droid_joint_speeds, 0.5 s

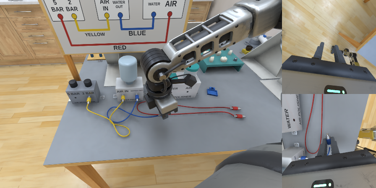R joints 111 49 -126 130 -94 79 -6, 321 -230 914, -2 -22 -98, -99 11 0, 13. L joints 112 75 -106 101 94 -89 25, 429 400 1020, 10 0 -99, 0 -100 0, 33. Torso joints 418. Base. Head -27 46. Camera 112 -37 1293, 62 -32 -72, -46 -89 0

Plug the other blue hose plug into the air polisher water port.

[-0.03, 0.40, 0.05, 0.16, -0.36, 0.03, -1.33, 1.00, 0.00, 0.00, 0.00, 0.00, 0.00, -0.01, 0.00, 0.70, -0.002, 0.000, 0.000, 0.000, 0.00, 0.00]
